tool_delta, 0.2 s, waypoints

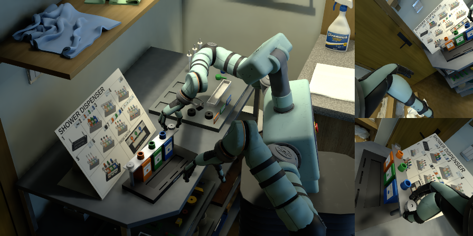R -47 1207 1503, 1 100 1, -99 1 -14, 30, tips 12 18 104, 20 60 105, 6 61 105. L 56 1015 1030, 0 100 0, 99 0 -15, 81, tips 13 10 103, 18 -89 104, 3 -90 105. Base. Camera 1329, -1 61 79, 100 2 0

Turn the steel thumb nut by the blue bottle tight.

R499500499499500447501t500500500i500500500m500500500 L501500500500500500500 B500500500
